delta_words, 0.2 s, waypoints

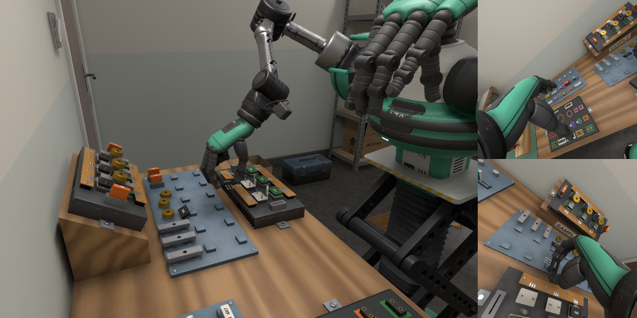R -28 303 620, 0 100 0, -95 0 -31, 32, tips 15 23 124, 23 70 125, 6 69 125, -10 43 56, -22 42 50. L 180 68 356, 0 100 0, 92 0 39, 96, tips 15 12 123, 21 -106 124, 4 -106 125, -13 -107 122, -28 -104 102. Base. Camera 387, 0 38 93, 100 0 0

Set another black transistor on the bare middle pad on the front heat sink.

R right 16 away 22 cw 28 close 15t500512497i499495499m500493498r500500500l501499501 L right 0 B500500500
